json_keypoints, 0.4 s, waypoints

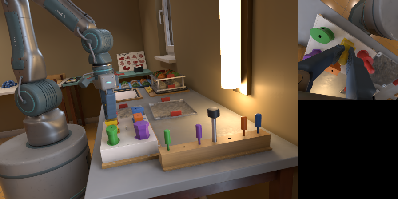R 265 -191 109, -1 1 -100, -11 99 1, 12. Base. Camera 197 -886 336, 28 92 -26, 94 -32 -11
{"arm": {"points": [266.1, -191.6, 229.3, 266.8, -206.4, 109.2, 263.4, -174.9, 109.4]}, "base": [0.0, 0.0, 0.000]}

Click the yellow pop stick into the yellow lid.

{"arm": {"points": [265.8, -191.4, 229.2, 266.7, -207.7, 109.0, 263.0, -173.2, 109.3]}}
